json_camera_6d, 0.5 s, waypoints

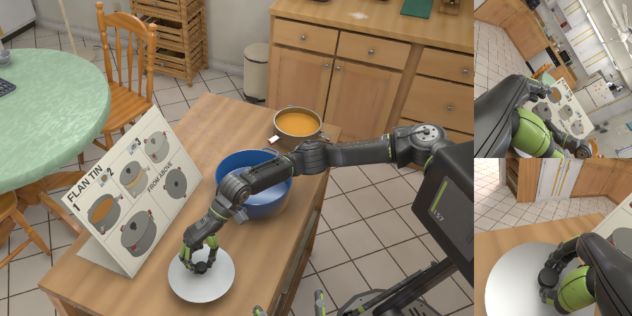R -93 281 1097, 3 93 37, -95 14 -29, 25, tips 15 27 124, 24 67 125, 6 66 125, -10 40 59, -21 40 53. L 95 268 763, -27 -73 63, 96 -22 15, 96, tips 15 12 123, 21 -106 124, 4 -106 125, -13 -107 122, -28 -104 102. Base. Camera 1031, 0 -72 -69
{"right": {"position": [-0.093, 0.281, 1.097], "rotation": [0.321, 0.343, -0.883, -0.947, 0.141, -0.289], "gripper": 0.025, "thumb": [0.015, 0.027, 0.124], "index": [0.024, 0.067, 0.125], "middle": [0.006, 0.066, 0.125], "ring": [-0.010, 0.040, 0.059], "little": [-0.021, 0.040, 0.053]}, "left": {"position": [0.095, 0.268, 0.763], "rotation": [-0.030, -0.650, -0.759, 0.963, -0.221, 0.151], "gripper": 0.096, "thumb": [0.015, 0.012, 0.123], "index": [0.021, -0.106, 0.124], "middle": [0.004, -0.106, 0.125], "ring": [-0.013, -0.107, 0.122], "little": [-0.028, -0.104, 0.102]}, "base": [0.000, 0.000, 0.000]}

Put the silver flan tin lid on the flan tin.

{"right": {"position": [-0.040, 0.166, 1.110], "rotation": [0.155, 0.372, -0.915, -0.987, 0.022, -0.158], "gripper": 0.009, "thumb": [0.016, 0.041, 0.121], "index": [0.023, 0.059, 0.123], "middle": [0.006, 0.061, 0.123], "ring": [-0.010, 0.041, 0.057], "little": [-0.021, 0.041, 0.051]}, "left": {"position": [0.095, 0.266, 0.764], "rotation": [-0.029, -0.651, -0.758, 0.963, -0.220, 0.153], "gripper": 0.096, "thumb": [0.015, 0.012, 0.123], "index": [0.021, -0.106, 0.124], "middle": [0.004, -0.106, 0.125], "ring": [-0.013, -0.107, 0.122], "little": [-0.028, -0.104, 0.102]}, "base": [0.000, 0.000, 0.001]}
